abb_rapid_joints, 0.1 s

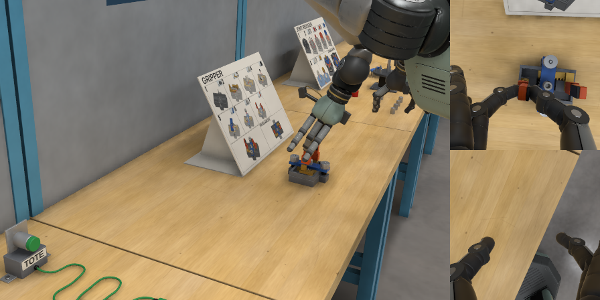R joints 108 41 -123 124 -72 -22 -73, 501 -250 144, 34 -17 -92, -45 -89 0, 82, tips 0 -51 145, 23 101 131, 0 49 147, -23 103 129. L joints 108 7 -127 127 -73 -13 -30, 413 132 113, 28 27 -92, 56 -82 -7, 7, tips 0 13 144, 23 -85 142, 0 -12 146, -23 -81 144. Torso joints 830. Base. Camera -632 969 619, 81 -45 -37, -47 -88 4
T_ROB_R: MoveAbsJ [108.1,41.0,-123.0,124.2,-71.9,-21.9,-72.5], vmax, fine, tool0;
T_ROB_R: g_MoveTo 82.0;
T_ROB_R: Set_thumb [0.0,-50.7,145.3];
T_ROB_R: Set_index [23.0,101.1,130.6];
T_ROB_R: Set_middle [0.0,49.1,146.6];
T_ROB_R: Set_ring [-23.0,102.8,128.9];
T_ROB_L: MoveAbsJ [108.2,6.8,-126.7,127.0,-73.3,-13.0,-30.4], vmax, fine, tool0;
T_ROB_L: g_MoveTo 7.4;
T_ROB_L: Set_thumb [0.0,12.7,143.9];
T_ROB_L: Set_index [23.0,-85.4,142.3];
T_ROB_L: Set_middle [0.0,-12.4,145.7];
T_ROB_L: Set_ring [-23.0,-80.9,144.2];
Set_torso [830.2];
Set_base [0.0,0.0,0.0];

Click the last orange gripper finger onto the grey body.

T_ROB_R: MoveAbsJ [108.1,41.0,-123.0,124.2,-71.9,-21.9,-72.6], vmax, fine, tool0;
T_ROB_R: g_MoveTo 82.6;
T_ROB_R: Set_thumb [0.0,-50.6,145.2];
T_ROB_R: Set_index [23.0,103.1,128.7];
T_ROB_R: Set_middle [0.0,49.4,146.6];
T_ROB_R: Set_ring [-23.0,102.7,129.0];
T_ROB_L: MoveAbsJ [109.0,4.0,-128.3,125.7,-72.5,-12.0,-29.2], vmax, fine, tool0;
T_ROB_L: g_MoveTo 0.0;
T_ROB_L: Set_thumb [0.0,-8.6,132.2];
T_ROB_L: Set_index [23.0,-88.6,140.2];
T_ROB_L: Set_middle [0.0,20.5,125.7];
T_ROB_L: Set_ring [-23.0,-80.7,144.3];
